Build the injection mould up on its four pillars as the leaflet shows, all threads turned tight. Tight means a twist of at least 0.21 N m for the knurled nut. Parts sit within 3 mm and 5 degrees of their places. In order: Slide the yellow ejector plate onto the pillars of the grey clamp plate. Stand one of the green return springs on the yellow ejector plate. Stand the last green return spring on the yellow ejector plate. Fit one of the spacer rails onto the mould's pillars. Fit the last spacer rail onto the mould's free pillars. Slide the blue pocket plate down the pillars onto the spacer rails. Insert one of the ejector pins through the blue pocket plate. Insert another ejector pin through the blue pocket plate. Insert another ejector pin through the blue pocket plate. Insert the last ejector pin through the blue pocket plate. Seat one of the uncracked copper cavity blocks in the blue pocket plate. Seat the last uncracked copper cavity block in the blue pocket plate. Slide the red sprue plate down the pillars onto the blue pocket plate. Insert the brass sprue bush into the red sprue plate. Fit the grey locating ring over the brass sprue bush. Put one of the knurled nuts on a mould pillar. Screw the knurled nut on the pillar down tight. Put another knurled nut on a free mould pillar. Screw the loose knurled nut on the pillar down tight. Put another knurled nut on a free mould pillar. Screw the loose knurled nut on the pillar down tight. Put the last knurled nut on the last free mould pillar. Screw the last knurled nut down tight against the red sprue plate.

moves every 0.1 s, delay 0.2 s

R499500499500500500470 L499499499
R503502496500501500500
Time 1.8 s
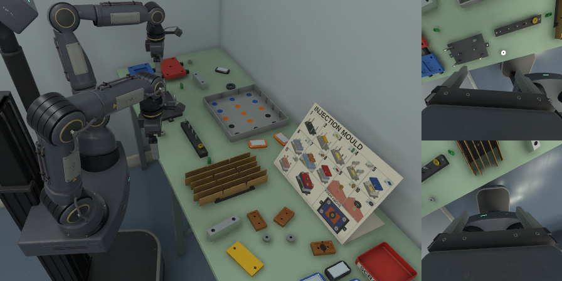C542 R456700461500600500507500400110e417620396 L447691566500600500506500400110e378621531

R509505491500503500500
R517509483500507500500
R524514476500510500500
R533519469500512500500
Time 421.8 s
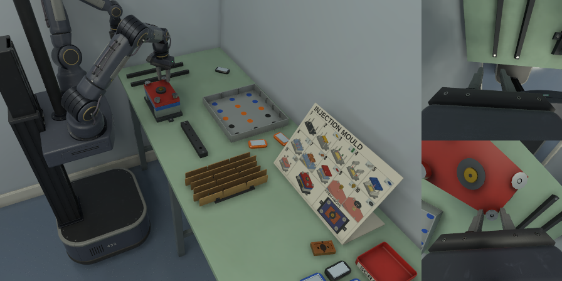C542 R441739622500600500408500540037e428644553 L383729669500600500542500409037e326623642

hold
R499500499500504501500
R499500499501523501500
R499500499501545501500
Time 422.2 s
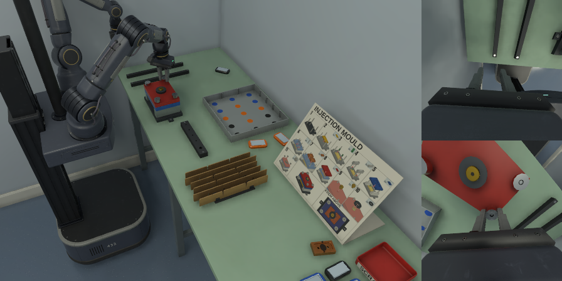C542 R441739622501600500407500538025e428644553 L382729669500600500542500409037e326623642

R499500499500557501500e484492509
R499500499500560501500
R499500499500560500500
R499500498500559500500
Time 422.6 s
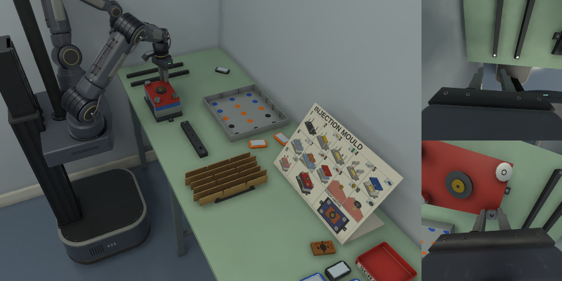C542 R441739622500600500439500579025e424642555 L382729669500600500542500409037e326623642

R499500498500558500500
R499500498500558500500
R499500498500558501500e482496511
R499500498500558501500
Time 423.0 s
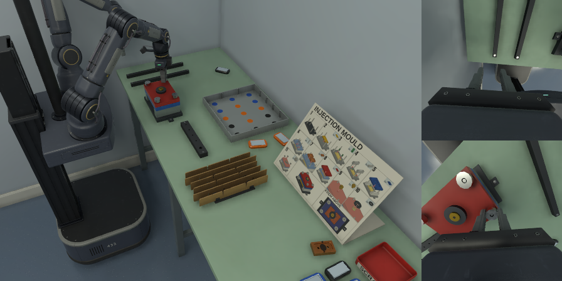C542 R441739622500600500519500598025e417639559 L382729669500600500542500409037e326623642

R499500498500559500500
R499500498500560500500
R499500498500558500500
R499500498500558500500
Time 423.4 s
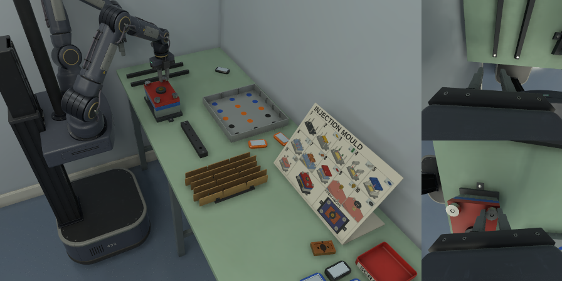C542 R441740622500600500587500550025e410638564 L382729669500600500542500409037e326623642

R499500498500557501500e481502513
R499500498500558501500
R499500498500559501500
R499500498500559501500
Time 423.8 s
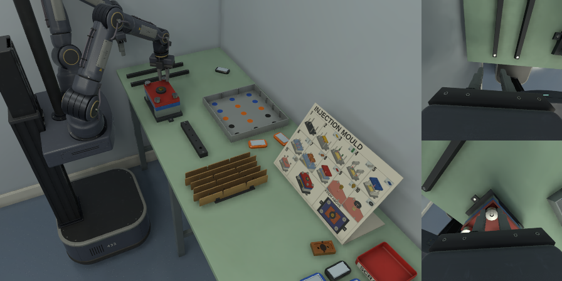C542 R441740622500600500595500469025e403638568 L382729669500600500542500409037e326623642

R499500498500559501500
R499500498500559501500
R499500498500558500500e481508515
R499500498500558500500
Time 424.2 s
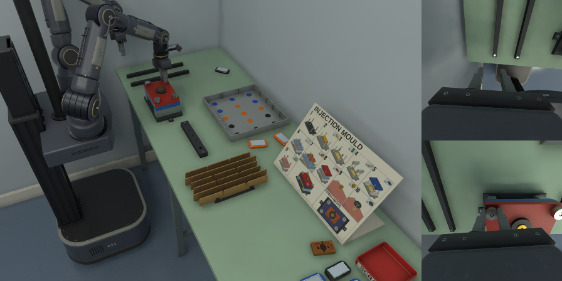C542 R441740622500600500539500408025e395639574 L382729669500600500542500409037e326623642

R499500498500558500500
R499500498500558500500
R499500498500558501500e483512515
R499500498500555500500
